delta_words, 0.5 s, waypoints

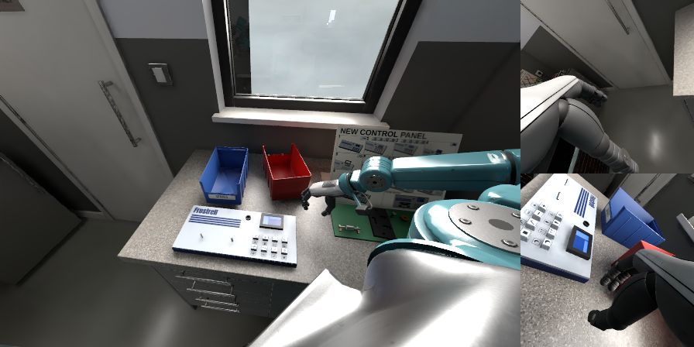R 187 478 365, 0 100 0, -84 0 54, 44, tips 15 19 125, 24 77 126, 6 79 125. L -485 213 30, 0 100 0, 60 0 -80, 96, tips 15 12 123, 21 -106 124, 4 -106 125. Base. Head -37 41. Camera 565, 0 66 75, 100 0 0

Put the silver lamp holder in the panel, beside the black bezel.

R right 149 away 11 cw 33 close 20t500507500i500487500m500488500 L right 0
